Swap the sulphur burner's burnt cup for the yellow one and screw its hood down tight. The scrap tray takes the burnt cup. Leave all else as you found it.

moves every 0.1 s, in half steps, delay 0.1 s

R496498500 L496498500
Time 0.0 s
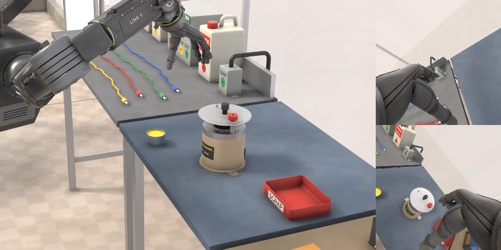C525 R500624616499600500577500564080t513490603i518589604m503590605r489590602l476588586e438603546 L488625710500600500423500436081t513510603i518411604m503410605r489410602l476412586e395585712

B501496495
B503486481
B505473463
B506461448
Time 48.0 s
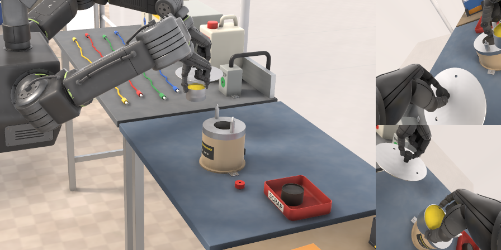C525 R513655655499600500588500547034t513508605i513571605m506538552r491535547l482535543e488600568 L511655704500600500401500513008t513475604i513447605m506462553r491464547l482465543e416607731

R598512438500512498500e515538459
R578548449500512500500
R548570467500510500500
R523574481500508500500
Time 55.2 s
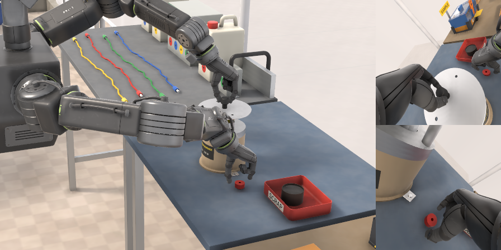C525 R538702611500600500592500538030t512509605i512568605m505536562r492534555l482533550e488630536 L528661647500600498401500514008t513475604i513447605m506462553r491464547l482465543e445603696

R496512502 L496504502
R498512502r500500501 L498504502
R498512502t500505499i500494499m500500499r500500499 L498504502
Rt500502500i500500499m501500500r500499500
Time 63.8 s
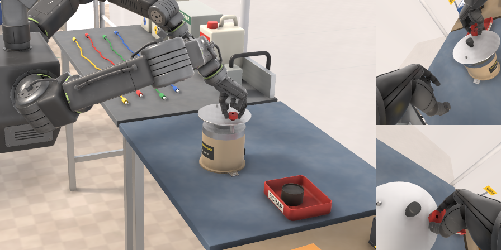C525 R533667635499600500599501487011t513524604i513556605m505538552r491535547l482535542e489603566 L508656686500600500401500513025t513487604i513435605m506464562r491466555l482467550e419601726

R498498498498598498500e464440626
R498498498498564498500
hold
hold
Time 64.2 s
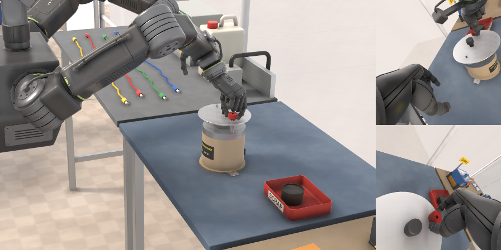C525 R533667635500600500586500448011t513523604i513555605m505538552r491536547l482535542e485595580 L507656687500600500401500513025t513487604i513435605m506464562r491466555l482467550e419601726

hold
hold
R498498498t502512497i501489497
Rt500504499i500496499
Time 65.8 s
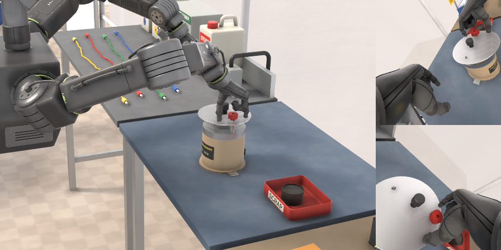C525 R533667634500600500593500538044t513500604i513578605m505536562r492534553l482533548e488605555 L508656686500600500401500513025t513487604i513435605m506464562r491466555l482467550e419601726

hold
Rr500500502l500500501
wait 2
R473496490
R453496481
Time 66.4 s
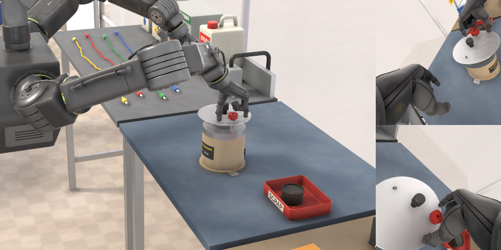C525 R533667635500600500592500538044t513500604i513578605m505536562r492534555l482532550e488606554 L508656686500600500401500513025t513487604i513435605m506464562r491466555l482467550e419601726

R454496469
R468498462
R476498464
R474498470i499494501
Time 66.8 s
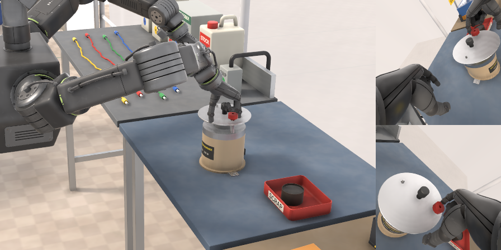C525 R527667630500600500593500538047t513500604i513584604m505536562r492534555l482532550e486605548 L508656687500600500401500513025t513487604i513435605m506464562r491466555l482467550e419601726

R465498484i499492502
R460498499i500490502
R463498518i502490502
R472500532e506486530
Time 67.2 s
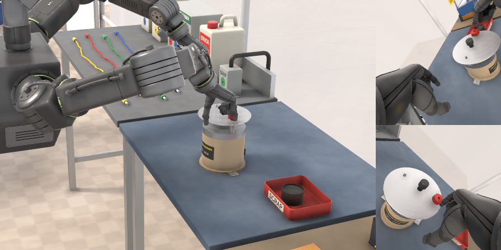C525 R523667627500600500593500537044t513500604i510578605m505536562r492534555l482532550e485605546 L508656686500600500401500513025t513487604i513435605m506464562r491466555l482467550e419601726

R490500537i502498500
R504500536i501503500
R518500525i500504499
R527500514i500506499
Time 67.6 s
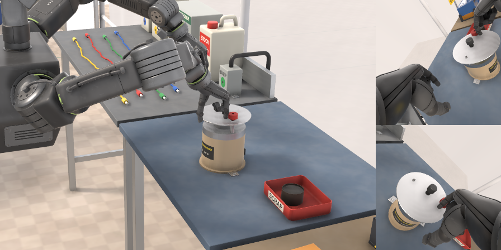C525 R521667633500600500593500538041t513500604i513573606m505536562r492534555l482532550e487604551 L508656687500600500401500513025t513487604i513435605m506464562r491466555l482467550e419601726

R534500498i499508499
R533500482i498510499
R526500468i497510499
R513500457i496508498
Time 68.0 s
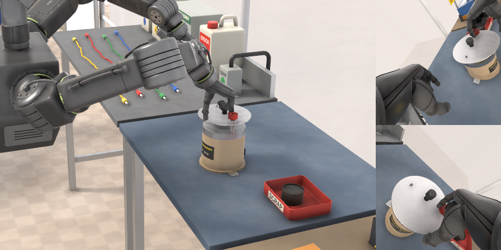C525 R525667634500600500592500539044t513500604i516578606m505536562r492534555l482532550e487605551 L507656687500600499401500513025t513487604i513435605m506464562r491466555l482467550e419601726

R495500456i495502499
R478500463i496497500
R467498480i497493501
R462498498i499491502e494490498
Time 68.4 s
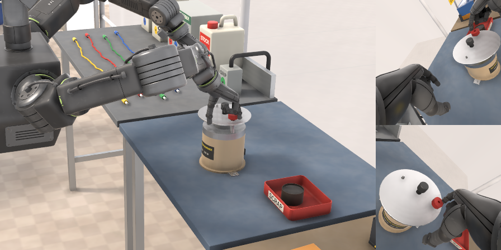C525 R525667628500600500592500538049t513500604i511587603m505536562r492534555l482532550e486606545 L508656686500600500401500513025t513487604i513435605m506464562r491466555l482467550e419601726

R467498518i501491502
R474500530i502493502
R487500539i503495501
R501500540
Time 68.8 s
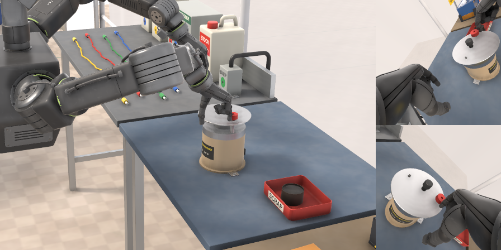C525 R521667628500600500593500537043t513500604i510576605m505536562r492534555l482532550e485604547 L508656686500600500401500513025t513487604i513435605m506464562r491466555l482467550e419601726

R518500531i503501500
R529500518i502504500
R534502498i502506500
R533502482i500509499
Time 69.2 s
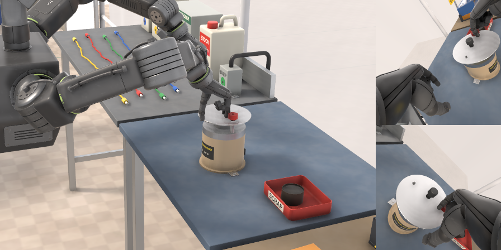C525 R523667635500600500592500538040t513500604i514570606m505536562r492534555l482532550e487604552 L507656687500600500401500513025t513487604i513435605m506464562r491466555l482467550e419601726

R524502468i499510499
R513500457i496510498
R499500454i494506498
R483500461i494498500e488498471
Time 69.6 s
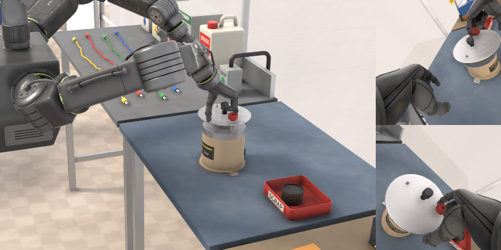C525 R526667631500600500592500539048t513500604i516586604m505536562r492534555l482532550e487606548 L508656687500600499401500513025t513487604i513435605m506464562r491466555l482467550e419601726

R467498478i496493501
R460498497i498491502
R463498516i500489502
R472498530i502490502
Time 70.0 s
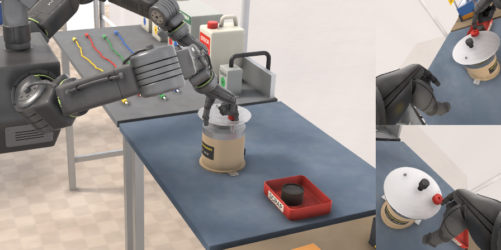C525 R523667627500600500593500538047t513500604i509584604m505536562r492534555l482532550e485605546 L508656686500600500401500513025t513487604i513435605m506464562r491466555l482467550e419601726

R487500539i503492502
R501500540
R518500531i503501501
R527500518i502504500
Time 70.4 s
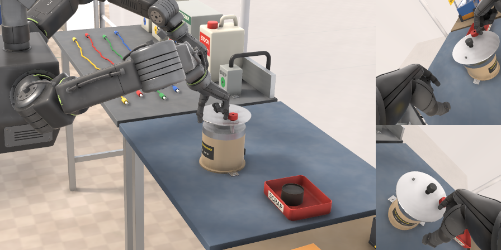C525 R521667633500600500593500538041t513500604i512572606m505536562r492534555l482532550e487604551 L507656687500600500401500513025t513487604i513435605m506464562r491466555l482467550e419601726

R532500498i501506500
R531500482i500508499
R524500468i499510499e495504478
R515502457i498510498
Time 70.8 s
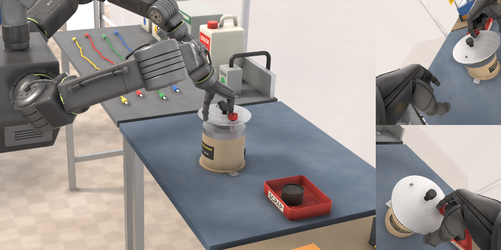C525 R525667634500600500592500539041t513500604i517572607m505536562r492534555l482532550e487605551 L507656687500600499401500513025t513487604i513435605m506464562r491466555l482467550e419601726

R499502452i495508498
R483500459i494499499
R468498476i495493501
R460498495i496490502
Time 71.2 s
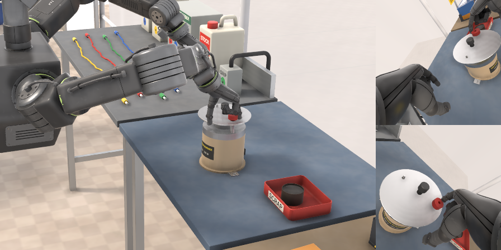C525 R526668628500600500592500538049t513500604i513588603m505536562r492534555l482532550e486606546 L508656686500600500401500513025t513487604i513435605m506464562r491466555l482467550e419601726

R463498516i498489502
R470498530i501490502
R485500539i502492501
R501500540i502497501
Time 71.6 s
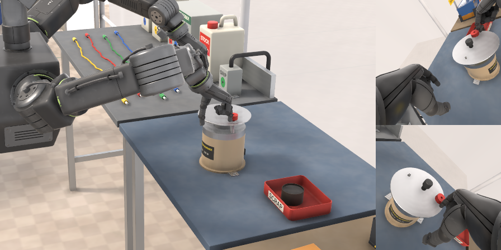C525 R521668629500600500593500537043t513500604i510575605m505536562r492534555l482532550e486605548 L507656686500600500401500513025t513487604i513435605m506464562r491466555l482467550e419601726

R518500531i502501500
R529500518i502504500e507498522
R532500498i501506500
R531500482i500509499
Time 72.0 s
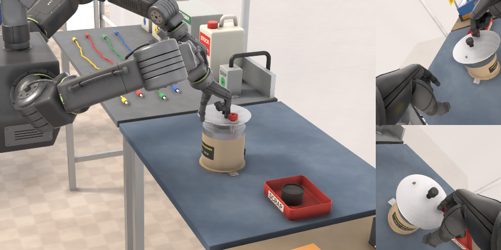C525 R523668635500600500592500538040t513500604i514569606m505536562r492534555l482532550e487604553 L507656687500600500401500513025t513487604i513435605m506464562r491466555l482467550e419601726

R524500466i499511499
R515500455i497512498
R501502452i494511498
R483500457i493501499
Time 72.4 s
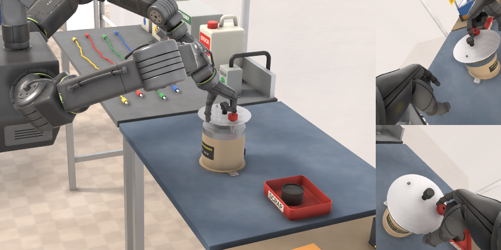C525 R526668632500600500592500539048t513500604i517586604m505536562r492534555l482532550e487606548 L507656688500600499401500513025t513487604i513435605m506464562r491466555l482467550e419601726

R468498476i495495501
R458496497i497492502
R463498518i499491502
R474500532i501492502
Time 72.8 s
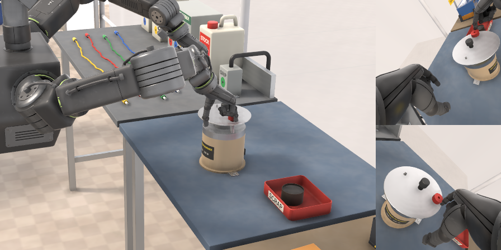C525 R522668627500600500593500538047t513500604i509584604m505536562r492534555l482532550e486605546 L508656686500600500401500513025t513487604i513435605m506464562r491466555l482467550e419601726

R489500539i502493501e509488539
R503500540i502498500
R518500531i502501500
R527500518i502505500
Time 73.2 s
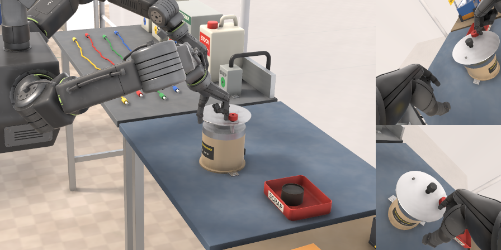C525 R521668633500600500593500538041t513500604i511571606m505536562r492534555l482532550e487604551 L507656686500600500401500513025t513487604i513435605m506464562r491466555l482467550e419601726

R534500500i502507500
R537500486i501512499
R551500491i500516498
R564498500i499521498
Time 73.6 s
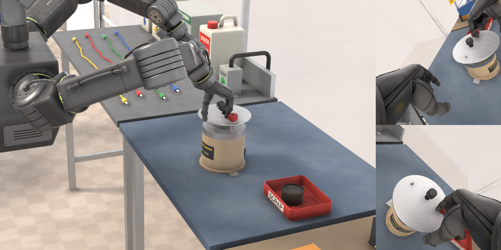C525 R524667634500600500592500539036t513500604i516562606m505536562r492534555l482532550e488605552 L507656687500600500401500513025t513487604i513435605m506464562r491466555l482467550e419601726

R562498502i495527497
Ri494530496
Ri497505498
Ri499494501
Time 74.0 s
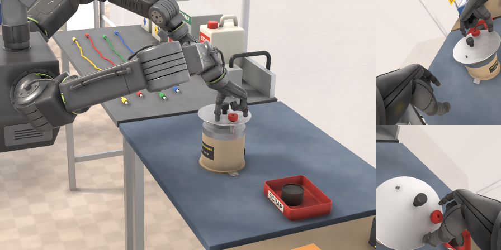C525 R534668634499600500592501538049t513500604i513588603m505536562r492534555l482532550e489606554 L509656686500600500401500513025t513487604i513435605m506464562r491466555l482467550e419601726

Ri500490502
hold
hold
hold
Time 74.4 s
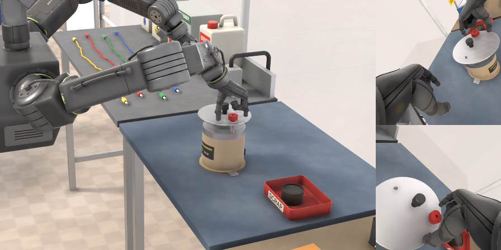C525 R533667635500600500592500538045t513500604i512579605m505536562r492534555l482532550e489606554 L507656687500600500401500513025t513487604i513435605m506464562r491466555l482467550e419601726

R502502498
hold
R498500500
R498500500
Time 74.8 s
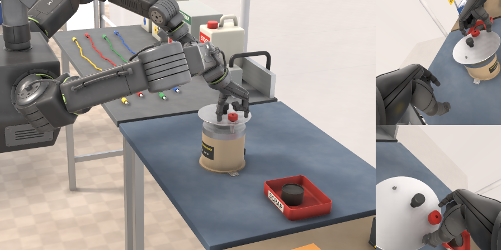C525 R533667634500600500593500538044t513500604i512578605m505536562r492534555l482532550e489606554 L508656686500600500401500513025t513487604i513435605m506464562r491466555l482467550e419601726

hold
hold
hold
R498498500500458500500t500505500i500494500e499512480
R498498500500414500500t500511500i500488500
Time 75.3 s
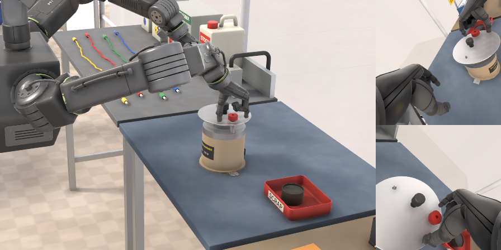C525 R533668635500600500592500539044t513500604i512578605m505536562r492534555l482532550e489607554 L508656686500600500401500513025t513487604i513435605m506464562r491466555l482467550e419601726

R500498498500380500500t500512500i500487500
R502498498502368498500t500510500i500494500
R502498498502364498500t500502500i500496500
R502498500504362498500t500502500
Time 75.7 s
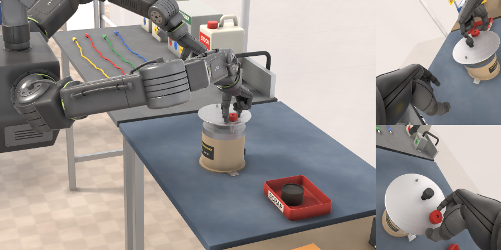C525 R533668634499600497544503590026t513513604i512566605m505536562r492534555l482532550e491616548 L508656686500600500401500513025t513487604i513435605m506464562r491466555l482467550e419601726

R500498500504360498500t500502500e531570548
R500498502506366500500t500502500i500496500
R498496502506402500500t500508499i501491499m500500498r500500499l500501499
R496496502504444500500t500502500i500498500m500500501r500500501l500501500
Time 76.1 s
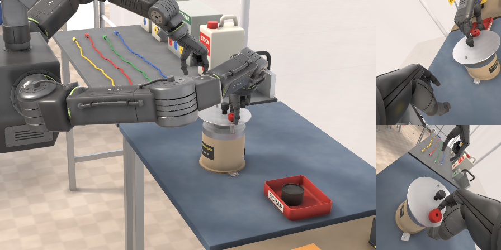C525 R534668635500600499475501597021t513515604i513562605m505536562r492534555l482533550e495626556 L508656686500600500401500513025t513487604i513435605m506464562r491466555l482467550e419601726

Rt500499500i500502500m500500501
Ri500505501r500500501l500500501
Rt500498500
Ri500501500
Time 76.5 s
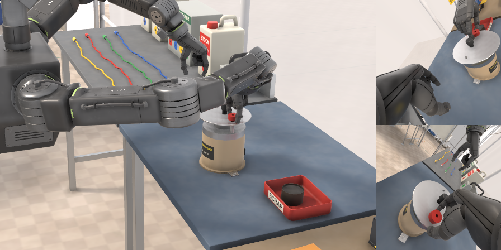C525 R533667635500600500465500594023t513514604i513565606m505536563r492534556l482533550e496627558 L508656686500600500401500513025t513487604i513435605m506464562r491466555l482467550e419601726

R498500500t500506500i500494500
R498502502t500508500i500491500
Rt501508499i501492499m500500499r500500499l501500499
Rt500501500i500499500m500501500l501500500
Rt500503500
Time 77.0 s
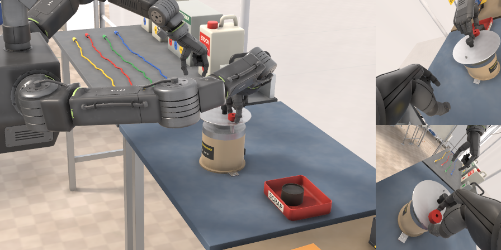C525 R534668635500600500465500594013t513522604i513558605m505536562r492534555l482533550e496627558 L508656687500600500401500513025t513487604i513435605m506464562r491466555l482467550e419601726

R496500498t500505499i500492498
R496500498500514500500t501517495i502480494m500500497r500500498l500500498
R496498498500540500500t503523492i504474490
R498498498500566500500t503523491i504475490r500500497e485476455
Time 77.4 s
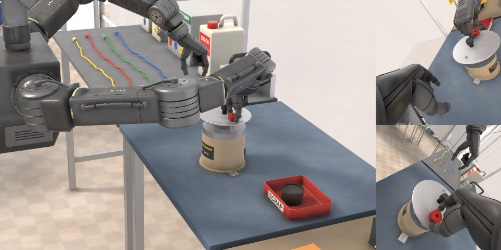C525 R534668635500600500472501596010t512524604i514556605m505537560r492534554l482533549e495627556 L508656687500600500401500513025t513487604i513435605m506464562r491466555l482467550e419601726

R496498498502582500500t504525490i504473489m500500497l500500498
R492498495502578500500t506525490r500500498
R492496495502562500500t510524490i495475488m500500497r500500498l501500498
R496496498502546500500t512524490m500500497r500500498l501501498
